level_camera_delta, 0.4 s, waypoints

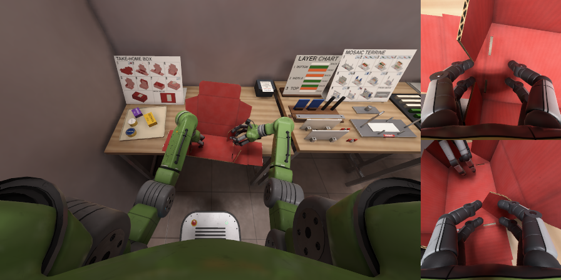R 134 654 443, -74 64 22, 31 2 95, 26, tips 18 -23 146, 18 20 146, -18 23 146, -18 -23 147. L -99 700 426, 1 98 17, 100 0 -6, 60, tips 18 38 147, 18 -38 147, -18 -38 147, -18 36 146. Base. Head 0 57. Camera 721, 0 84 54, 100 0 0

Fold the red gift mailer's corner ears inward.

R467514532500529495502t500501500i500503501m500500500r500499500 L499511498500500500501t500500500i500500500m500503500r500498500 B500500501
